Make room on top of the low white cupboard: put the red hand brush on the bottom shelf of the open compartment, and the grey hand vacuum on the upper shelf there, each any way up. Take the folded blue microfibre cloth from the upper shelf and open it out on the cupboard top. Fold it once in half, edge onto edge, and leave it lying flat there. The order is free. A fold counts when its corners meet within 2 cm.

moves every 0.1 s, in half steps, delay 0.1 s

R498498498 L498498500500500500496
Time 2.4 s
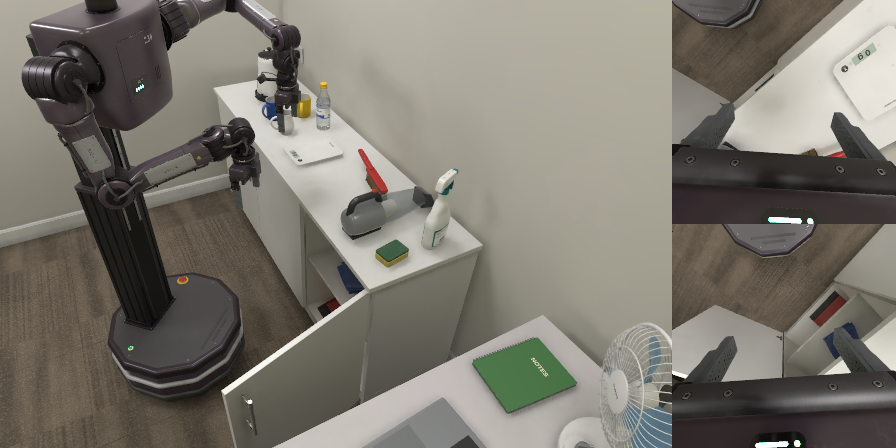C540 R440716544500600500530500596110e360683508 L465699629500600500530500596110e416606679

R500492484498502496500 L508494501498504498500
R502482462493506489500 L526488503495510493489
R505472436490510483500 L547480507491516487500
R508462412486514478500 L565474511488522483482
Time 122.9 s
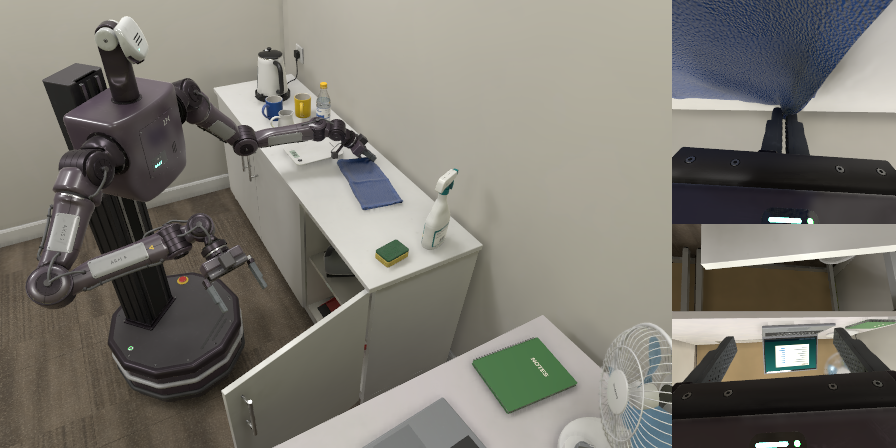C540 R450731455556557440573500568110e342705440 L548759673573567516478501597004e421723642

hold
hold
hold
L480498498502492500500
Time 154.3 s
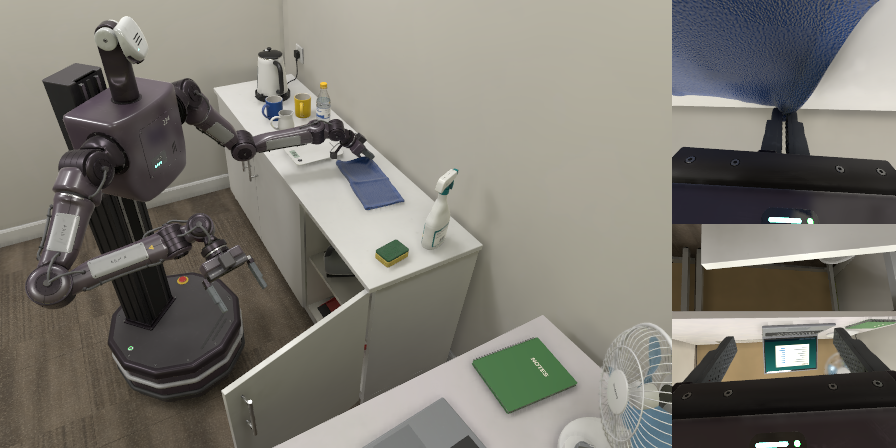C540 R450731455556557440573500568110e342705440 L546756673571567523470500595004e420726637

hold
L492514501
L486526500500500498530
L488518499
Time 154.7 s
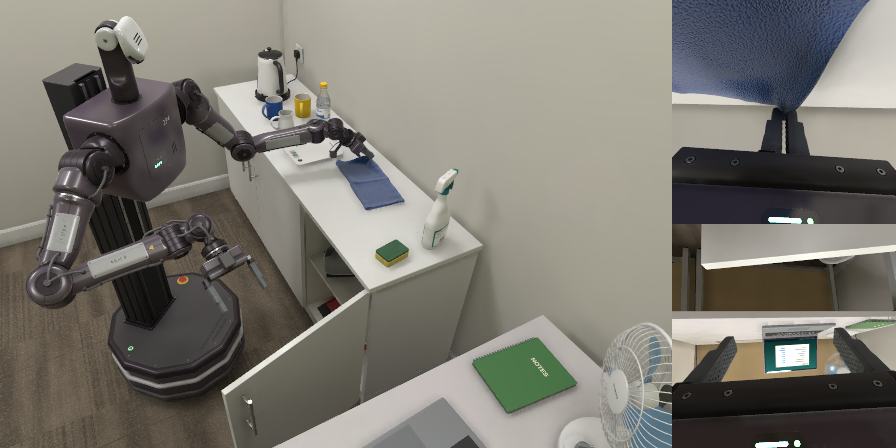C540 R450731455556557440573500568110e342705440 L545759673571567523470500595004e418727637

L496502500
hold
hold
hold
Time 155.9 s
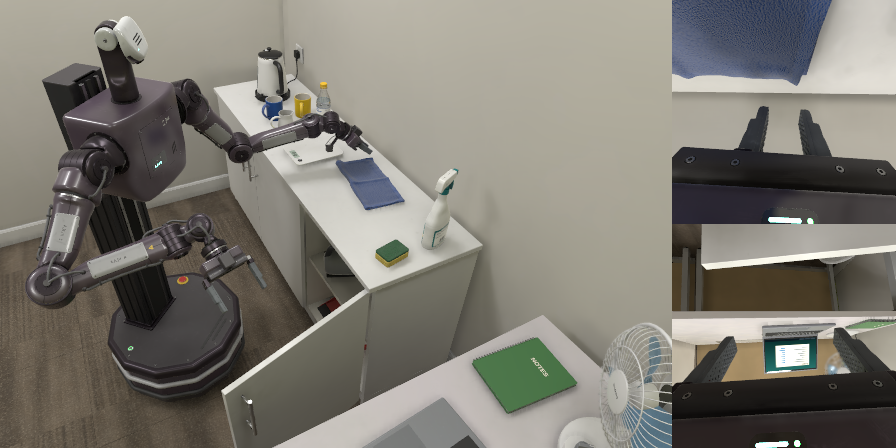C540 R450731455556557440573500568110e342705440 L542749673571566523470500595034e417728637

hold
L513520511500498500500
L524542523
L522548523
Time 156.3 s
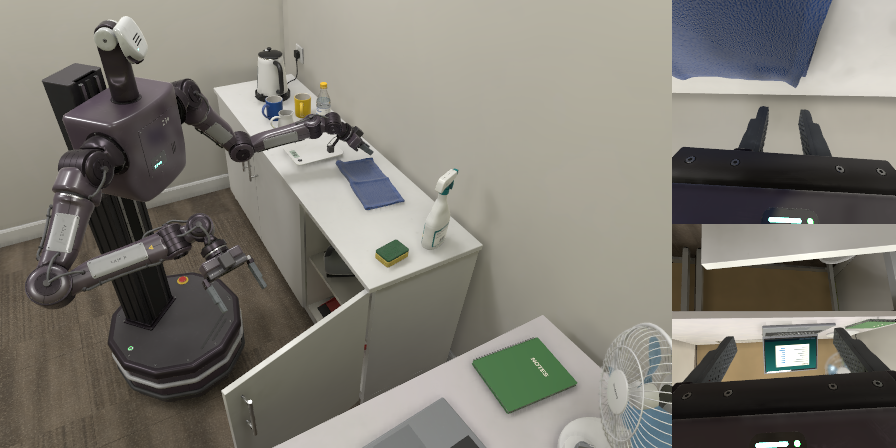C540 R450731454556557440573500568110e342705440 L545754676571567523469500595034e420726638

L514542516500500500500
L505534507
L498526500500500500487
L499514492
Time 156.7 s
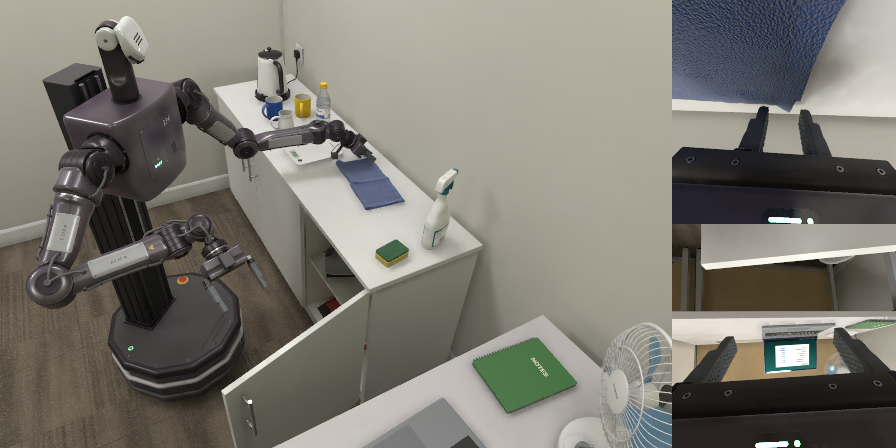C540 R450731455556557440573500568110e342705440 L547762678571567523469500595034e422724638

L502504484500500500475
L504498482
L504498482
hold
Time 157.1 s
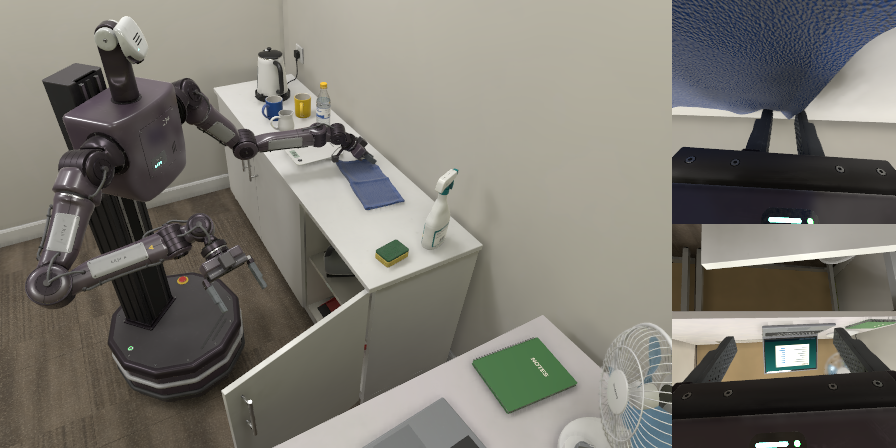C540 R450731455556557440573500568110e342705440 L548763674571567523469500595010e422725637

L498498496
L496500498500500500497
hold
L498498500
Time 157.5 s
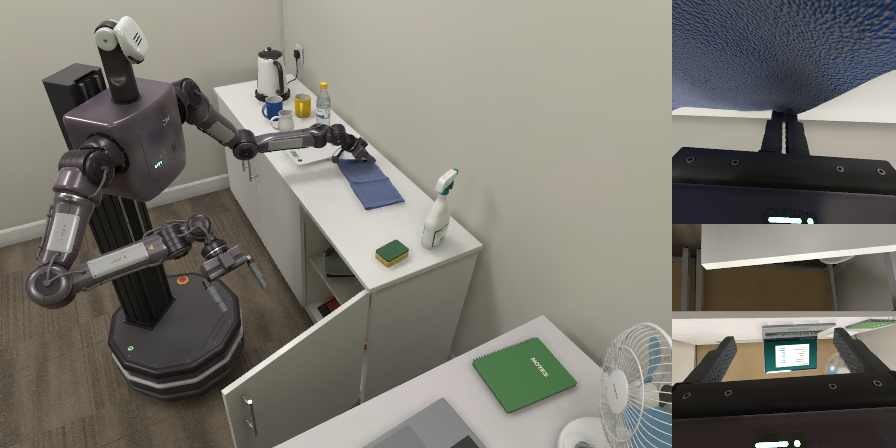C540 R450731455556557440573500568110e342705440 L548763674571567523469500595004e422725637

hold
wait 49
L494488499
L490478497
L483466492500500502500
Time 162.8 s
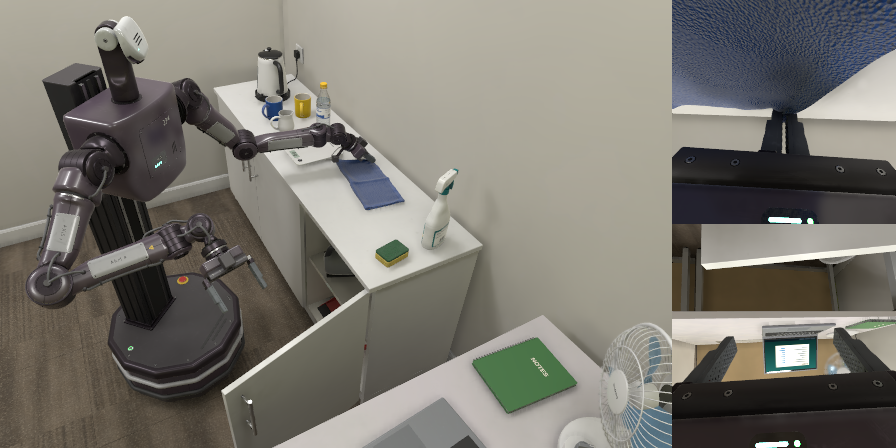C540 R450731455556557440573500568110e342705440 L547761674571567523469500595004e421725637

L475458489
L468456484498500504500
L462462480497500508500
L460468476497500510500
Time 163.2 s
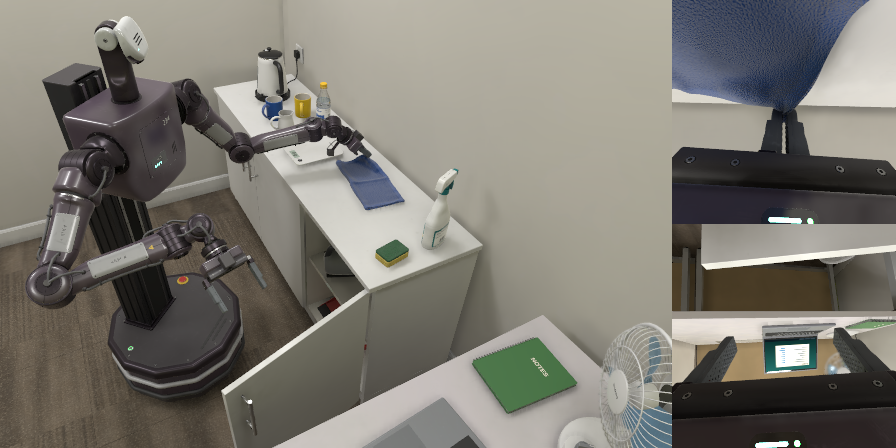C540 R450731455556557440573500568110e342705440 L541752670568570522469500595004e417728636

L458472475497500510500
L459476473497500508500
L459482473497500508500
L466486476497500508500
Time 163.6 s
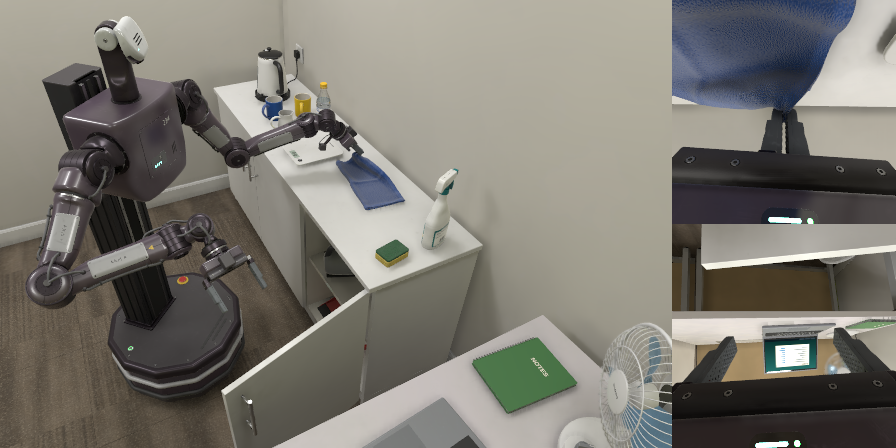C540 R450731455556557440573500568110e342705440 L532748664563575520469500595004e413732632

L476490483497500506500
L485496490500500504500
hold
hold
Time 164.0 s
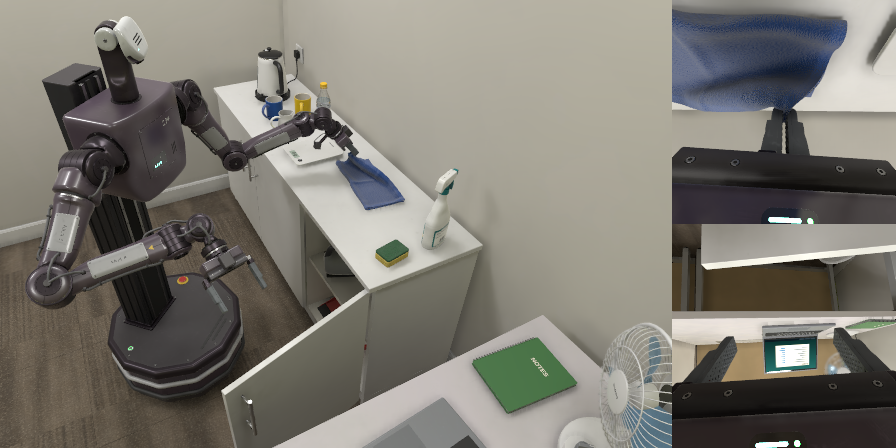C540 R450731455556557440573500568110e342705440 L529747662561577520469500595004e412733630

hold
hold
L496486504
L493474505
L493470505
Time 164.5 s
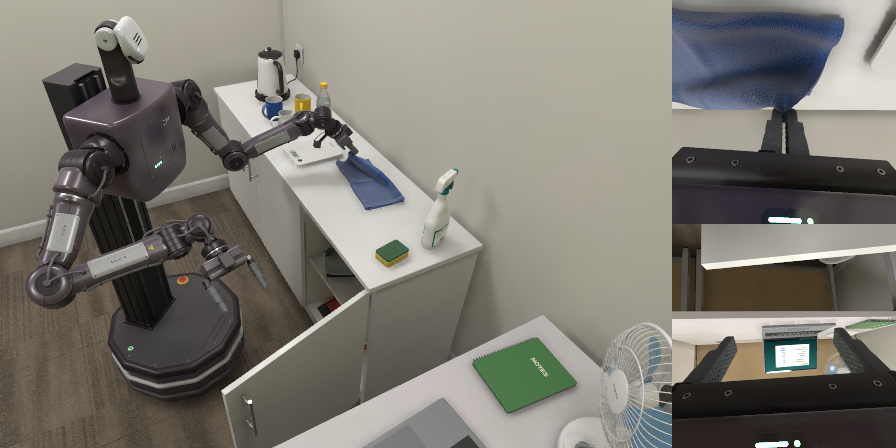C540 R450731455556557440573500568110e342705440 L528745663561577520469500595004e413733630

L493472507
L495482506
hold
hold
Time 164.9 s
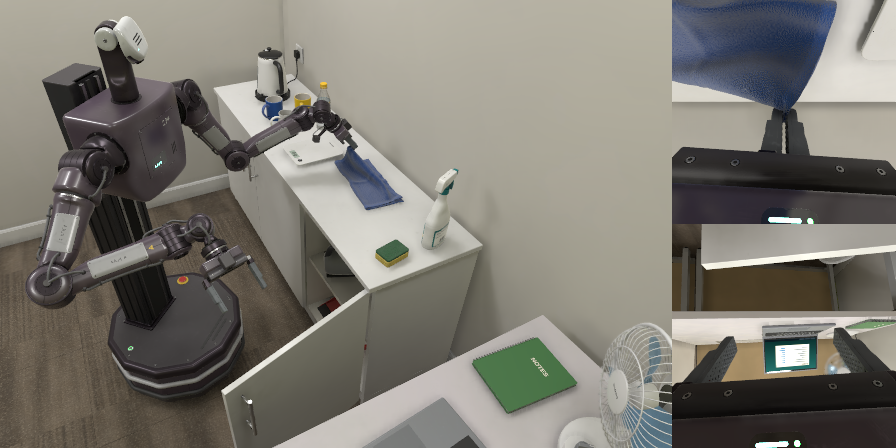C540 R450731455556557440573500568110e342705440 L528740664561577520469500595004e414732629

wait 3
L491494491
L482492484
L474490477
L471488473
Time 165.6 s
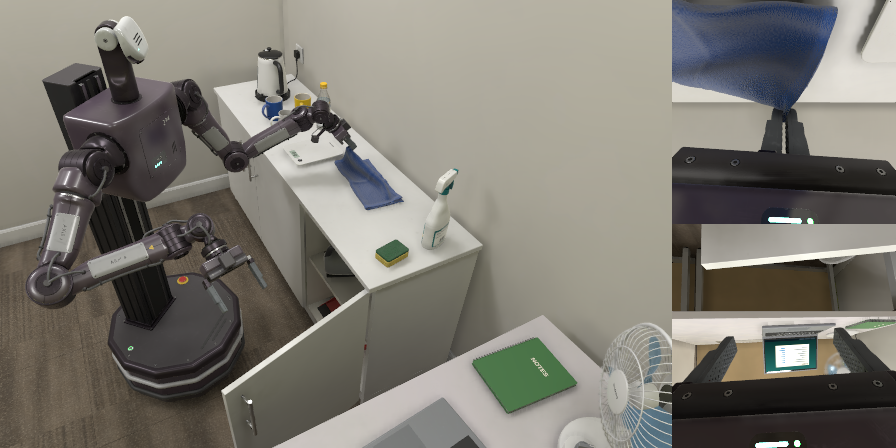C540 R450731455556557440573500568110e342705440 L525740661561577520469500595004e412734628

L469492470
L471496473
L471504475
L472512479
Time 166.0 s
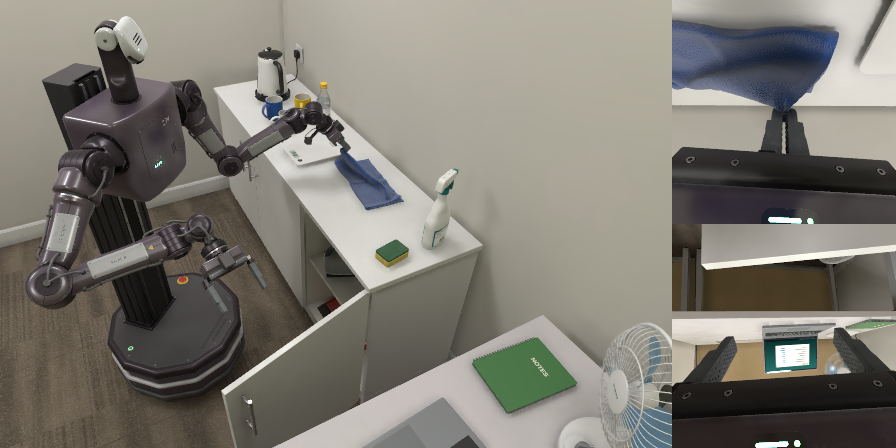C540 R450731454556557440573500568110e342705440 L520738656561577520469500595004e408736625

L477514485
L483510490
L490504495
hold
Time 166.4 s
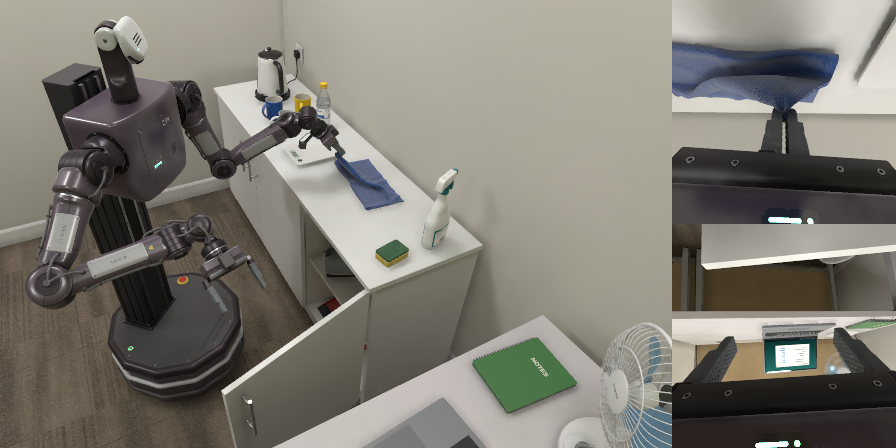C540 R450731454556557440573500568110e342705440 L515741652561577520469500595004e402738624

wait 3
L498498502
L498500502
L498500502
hold
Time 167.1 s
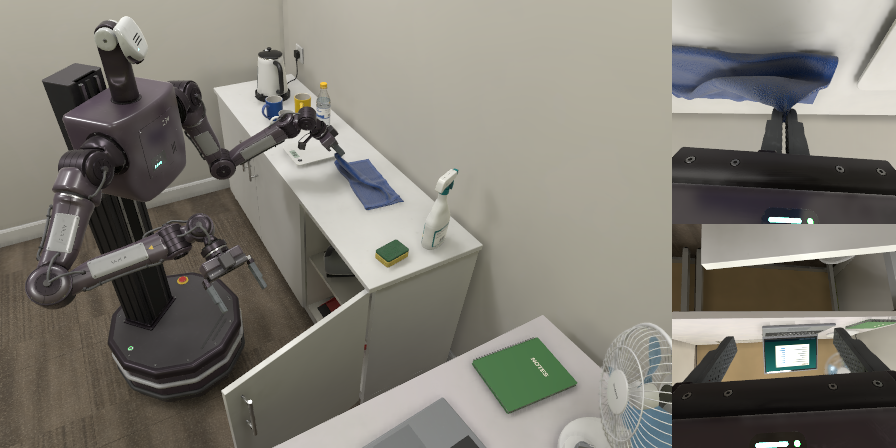C540 R450731454556557440573500568110e342705440 L515741652561577520469500595004e402738624

hold
hold
L509498511
L520500522
L531504534
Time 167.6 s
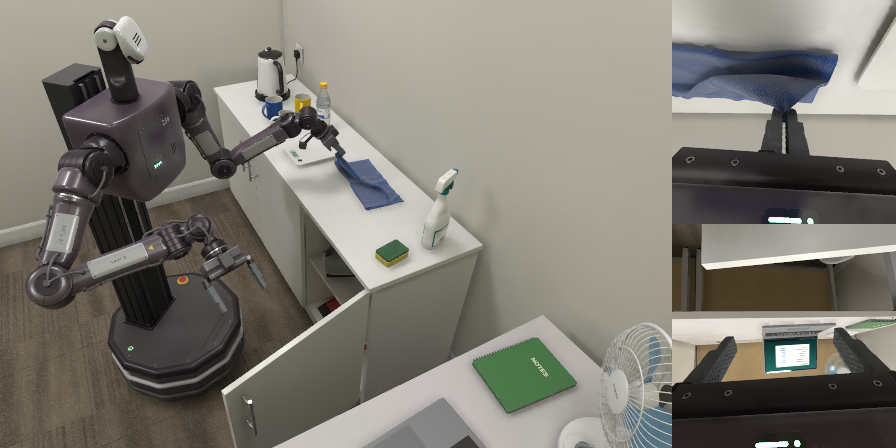C540 R450731454556557440573500568110e342705440 L517742655561577520469500595004e404737625

L538506540
L540508543500500498500
L538512540500500496500
L536518538501500494500
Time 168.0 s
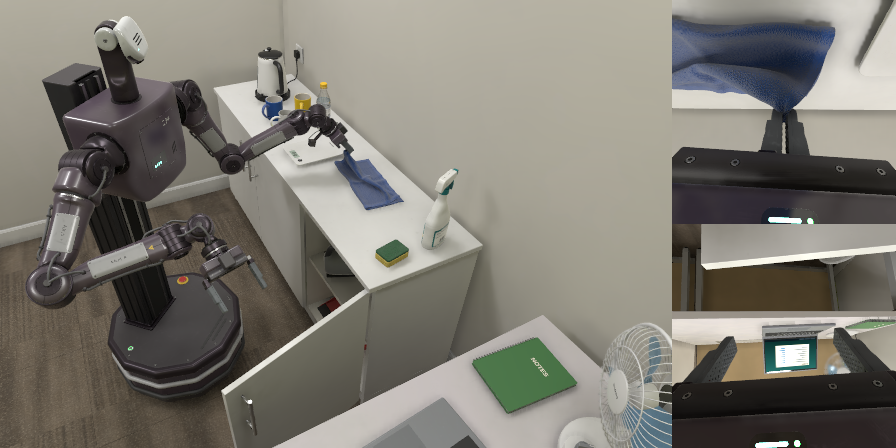C540 R450731455556557440573500568110e342705440 L525744662561576520469500595004e410735628

L532522534503500494500
L531524530503500492500e507486531
L529526525503500492500e505488527
L526528521503500492500
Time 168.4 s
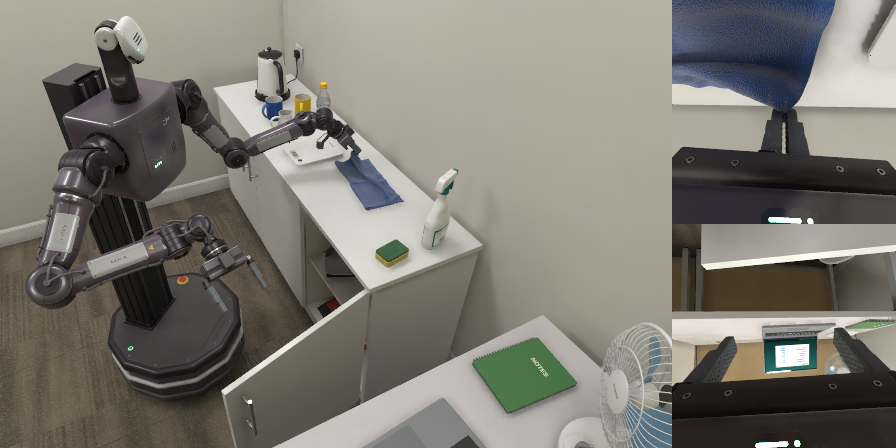C540 R450731455556557440573500568110e342705440 L533749670565573521469500595004e413731633

L524528517503500492500
L523528515503500492500
L521526512503500492500
L517520510503500494500
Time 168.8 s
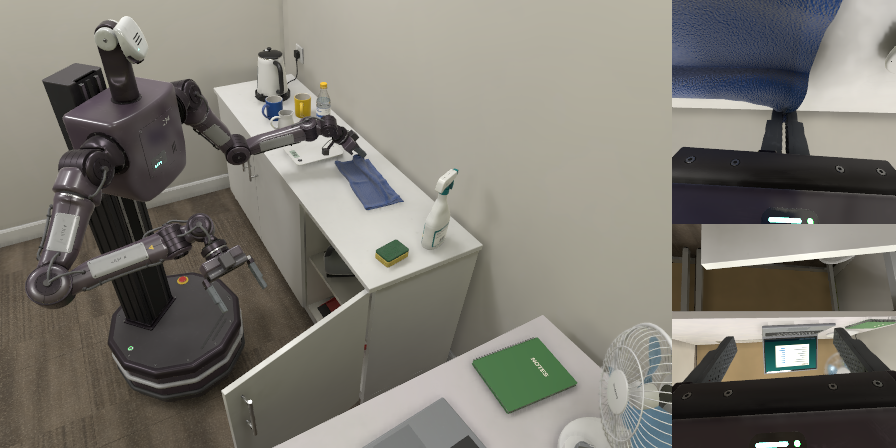C540 R450731455556557440573500568110e342705440 L538756674569569522469500595004e415730636

L513514507500500496500
L506508503
hold
hold
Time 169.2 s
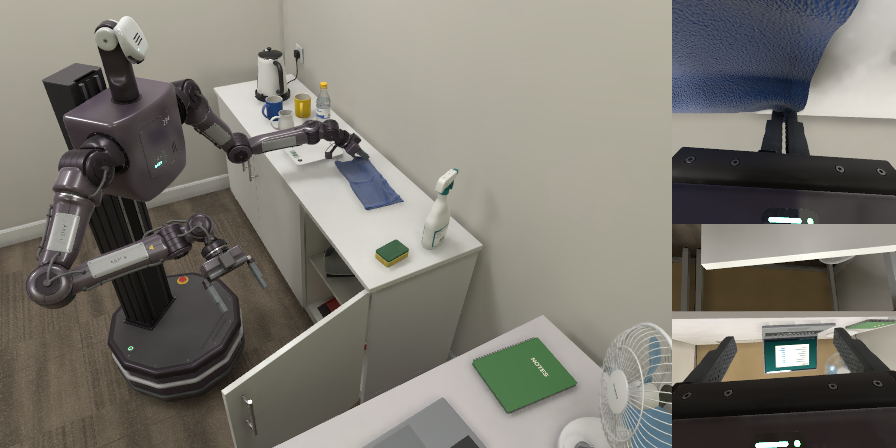C540 R450731455556557440573500568110e342705440 L541759675570567523469500595004e416729637

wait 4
L498496498
hold
hold
hold
L508502503
L515506506500500498530
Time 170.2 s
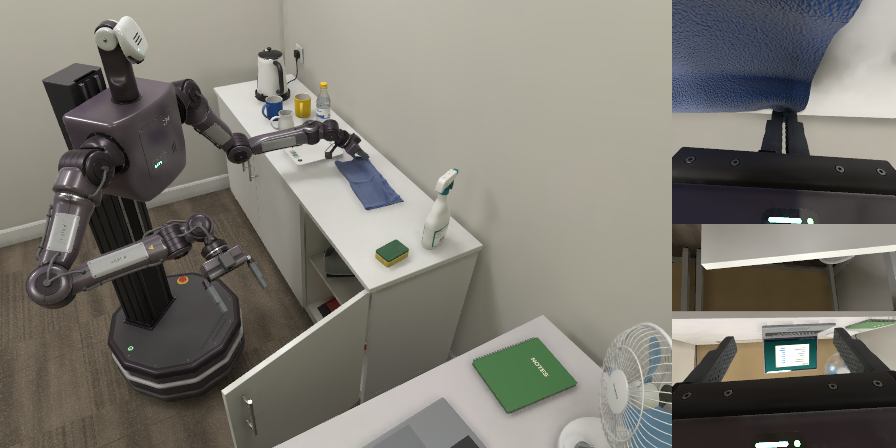C540 R450731455556557440573500568110e342705440 L541759675570567523469500595004e417728637

L511502505
hold
L498496500
hold
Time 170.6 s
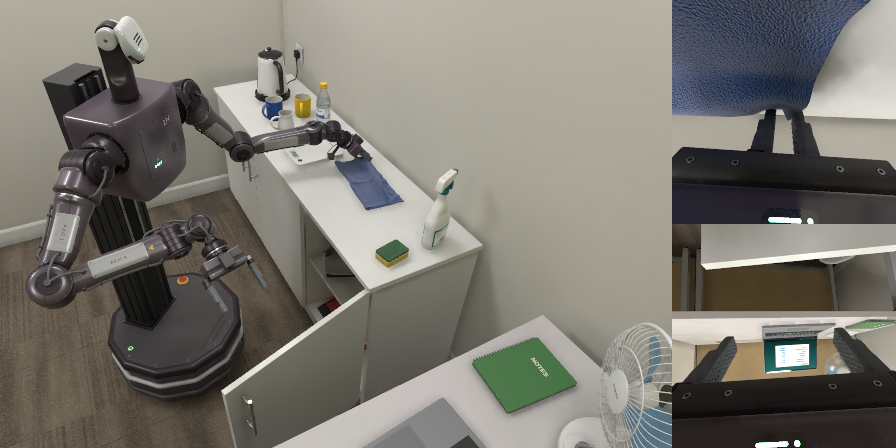C540 R450731455556557440573500568110e342705440 L544760676571567523469500595032e418727637

hold
L498494498
L497472492
L492450483
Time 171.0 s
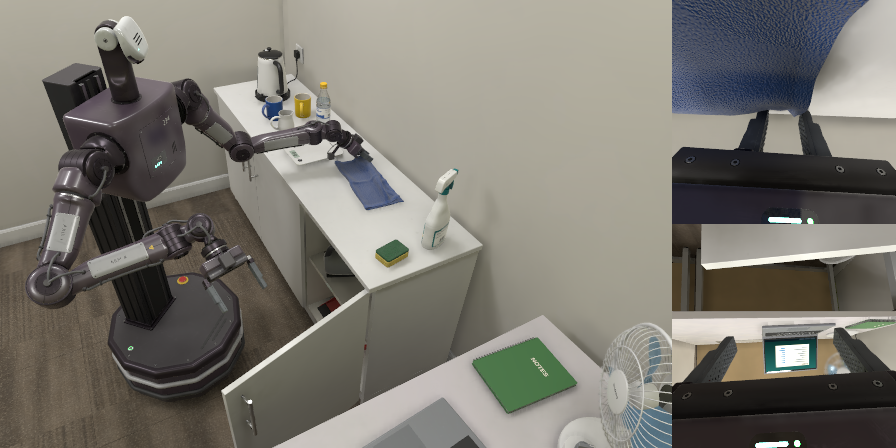C540 R450731455556557440573500568110e342705440 L544759675571567523469500595034e418727637

L483440472
L480444464
L487464474
hold
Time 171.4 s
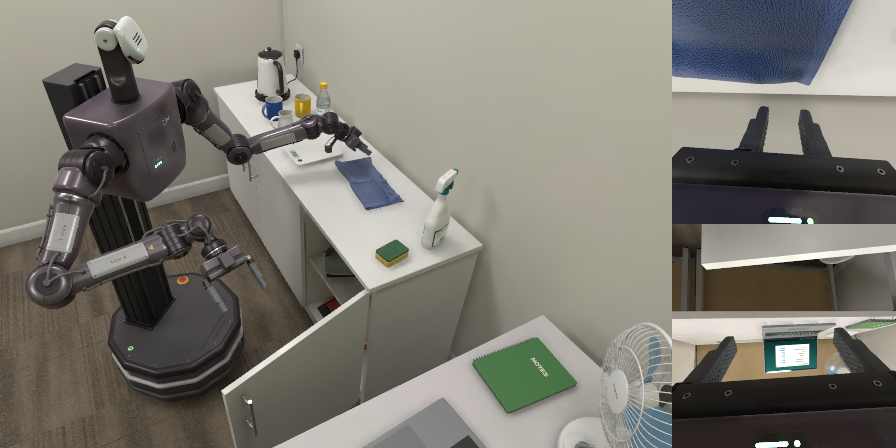C540 R450731454556557440573500568110e342705440 L541747669571567523469500595034e416729635

hold
hold
hold
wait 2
L498496500
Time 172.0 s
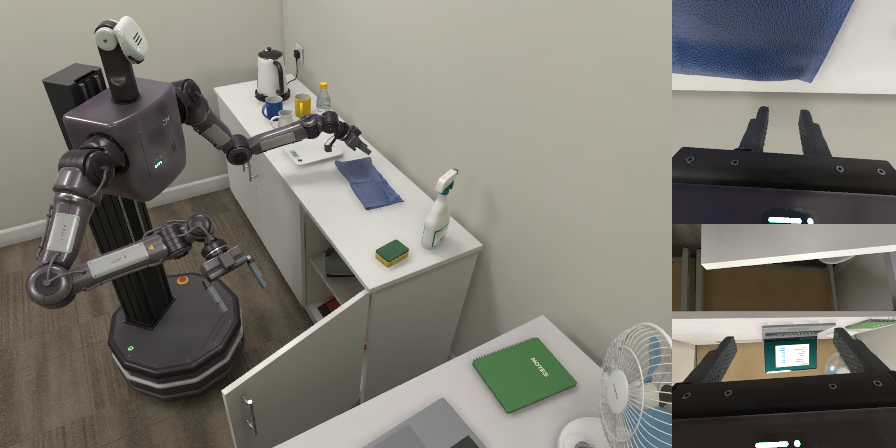C540 R450731455556557440573500568110e342705440 L541747669571567523469500595034e416729635

hold
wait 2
L504498480500496500500
L511496457500494500500
L517494434500492500500
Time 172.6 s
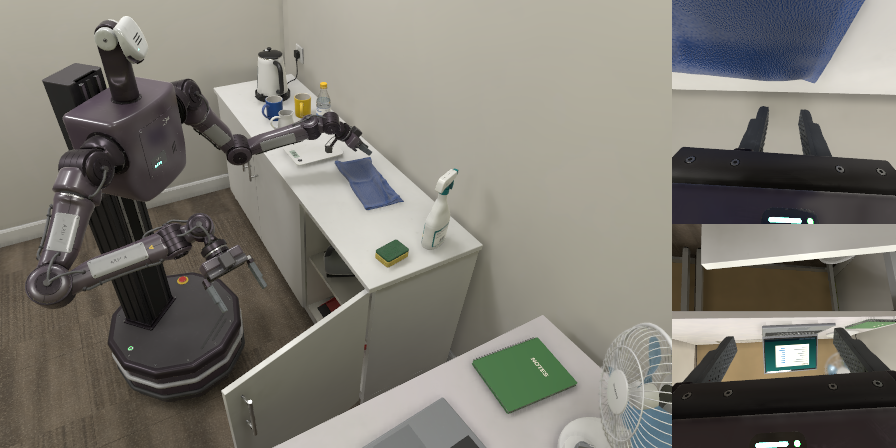C540 R450731455556557440573500568110e342705440 L542747666570567524467500595034e416729635

L523494420502488500500
L526496414502488500500
L527498416500488500500
L531500417500488500500
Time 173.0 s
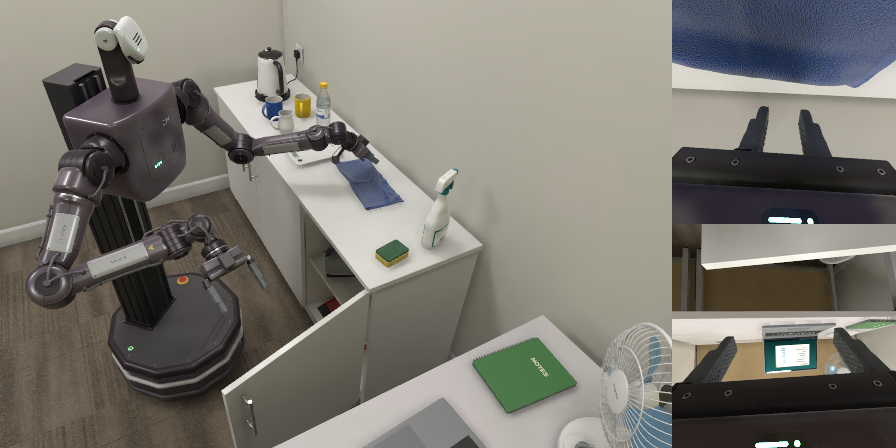C540 R450731454556557440573500568110e342705440 L548747646567567531458500591034e422726633

L535502417500488500500
L537506418500488500500
L539510420500488500500
L541510422500488500500
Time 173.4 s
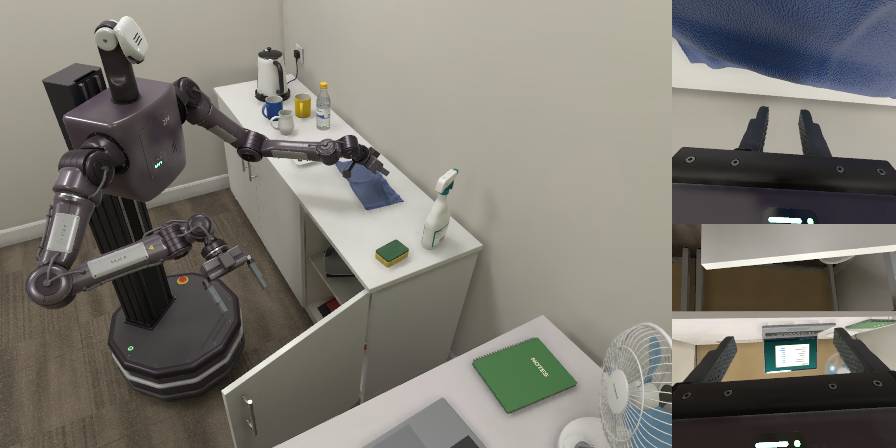C540 R450731454556557440573500568110e342705440 L556748630564567537451499587034e431721628

L541510424500488500500
L533508437500490500500
L523504454500492498500
L511502477
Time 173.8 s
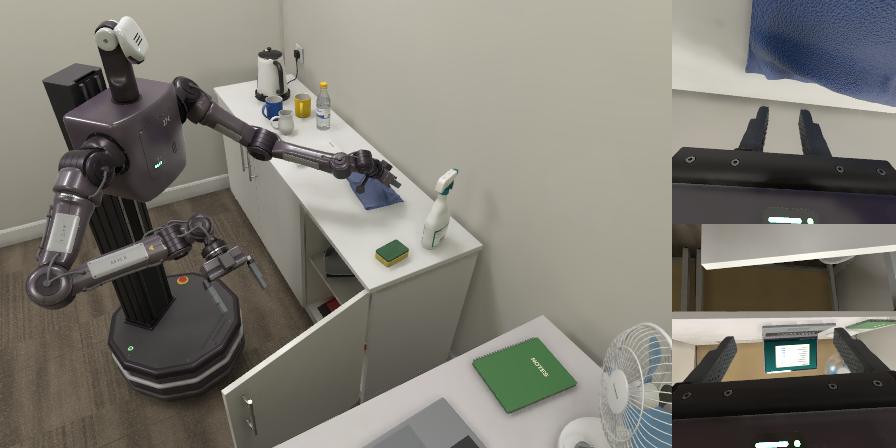C540 R450731454556558440573500568110e342705440 L565751614561567543443499582034e444708611

hold
hold
hold
hold
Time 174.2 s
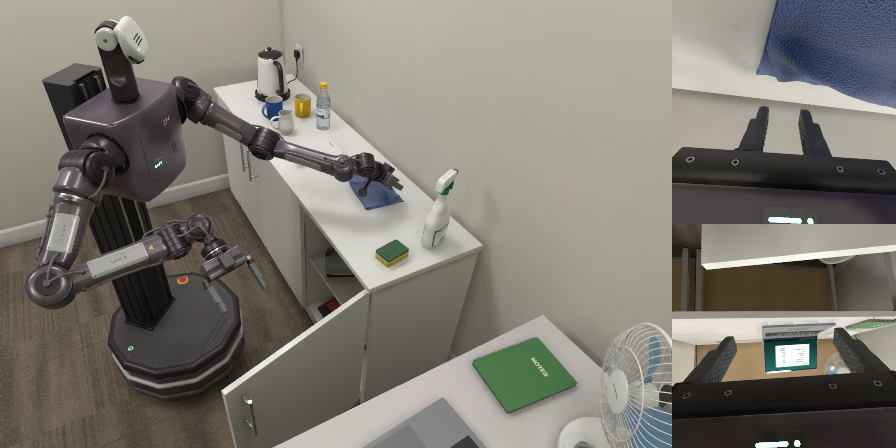C540 R450731454556557440573500568110e342705440 L565751614561567543443499582034e445707610

hold
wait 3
L496512502
L496526502498500500500
L496530500
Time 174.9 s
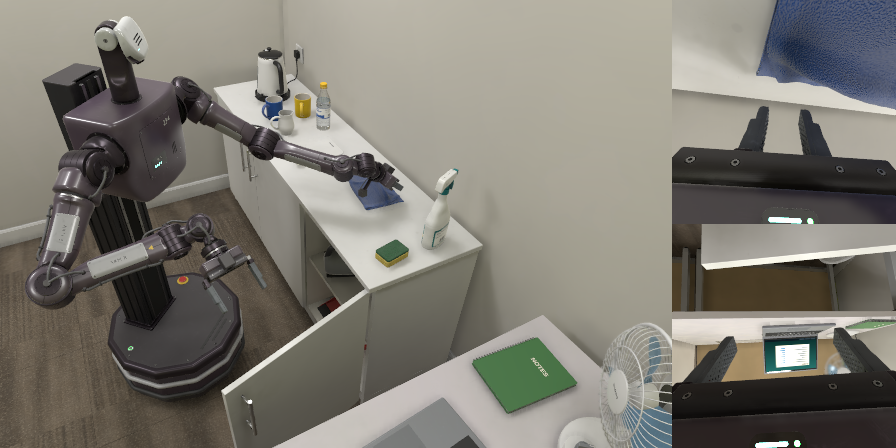C540 R450731454556557440573500568110e342705440 L565752614561567543443499582034e445707610

L498528500
L496528500
L496526502500500500487
L491514507
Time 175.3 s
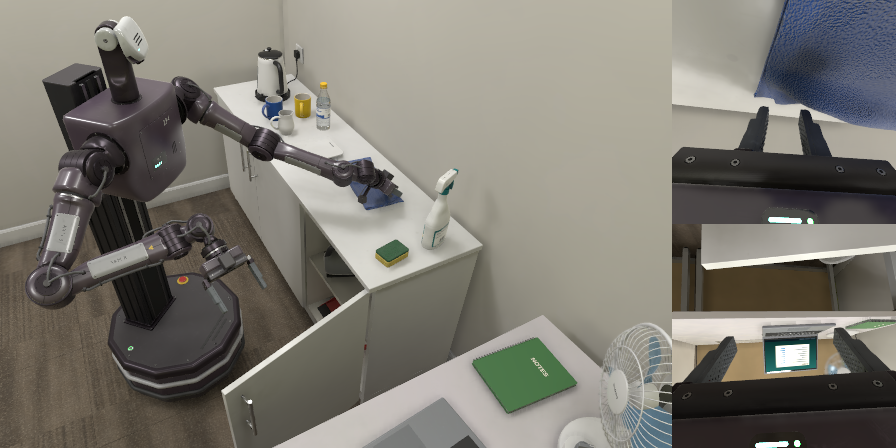C540 R450731454556558440573500568110e342705440 L565759613561567543443500582034e445707607

L487502513500500500475
L486500519
L486498517
L491498511
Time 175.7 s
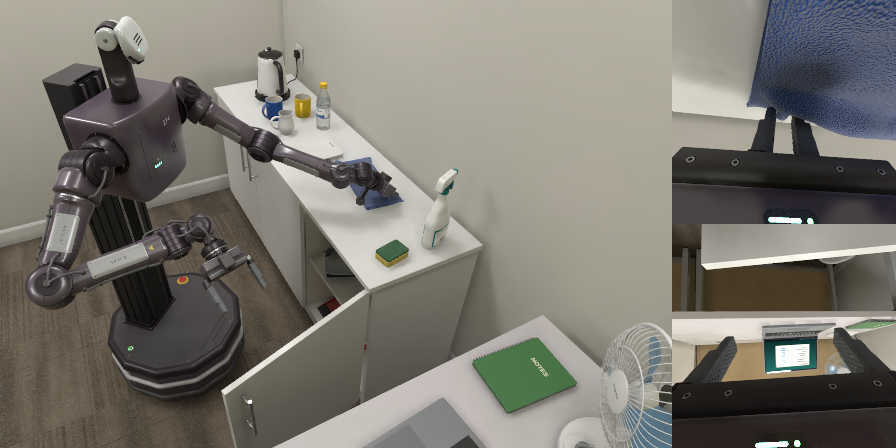C540 R450731454556557440573500568110e342705440 L563762616561567543443500582008e443710610

L495498506500500500497
hold
hold
hold
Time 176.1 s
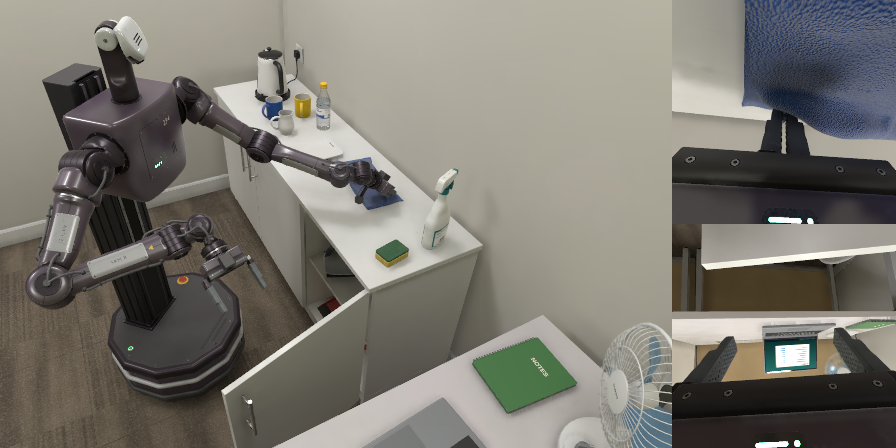C540 R450731454556558440573500568110e342705440 L563762617561567543443500582004e443711611

hold
L496498500500500500490
hold
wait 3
L502484500498512500500
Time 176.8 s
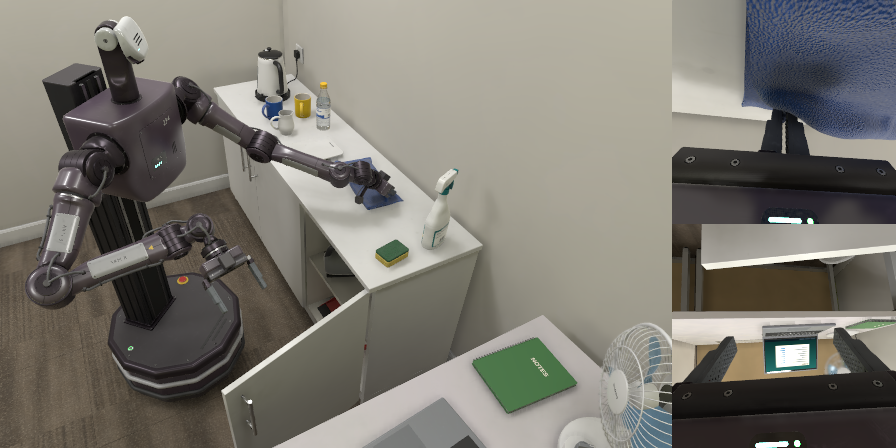C540 R450731454556557440573500568110e342705440 L563762617561567543443500582004e443711611

L506468499498526500500
L508466497500530500500
L511472491500528500500
L513478487500528498500
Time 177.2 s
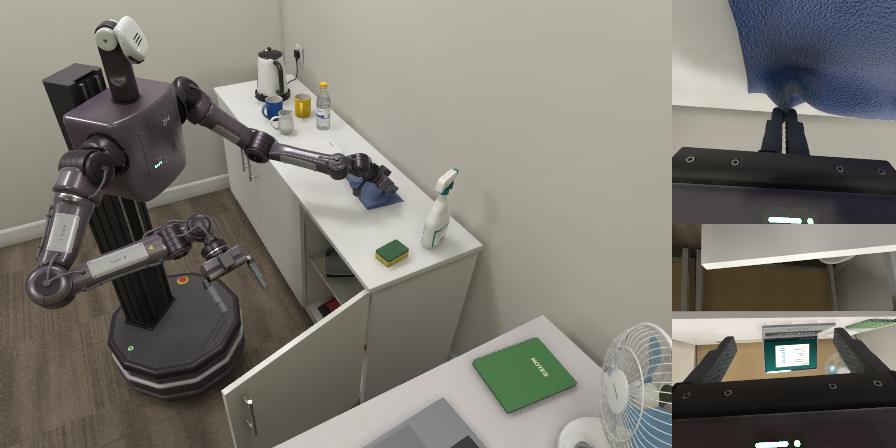C540 R450731455556557440573500568110e342705440 L565755615568567529460500592004e439715617

L516482486500528498500
L509490491498518500500
hold
hold
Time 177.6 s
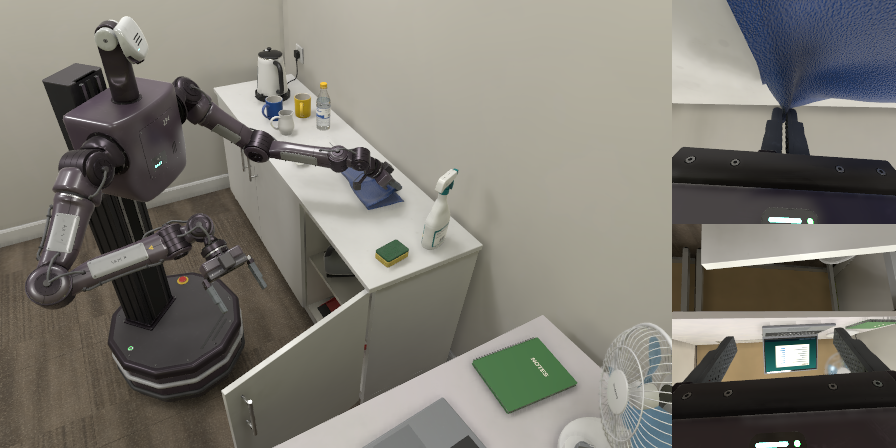C540 R450731454556557440573500568110e342705440 L568753613571567520473501596004e439715618

hold
hold
L492498495
L487498491
L485498488
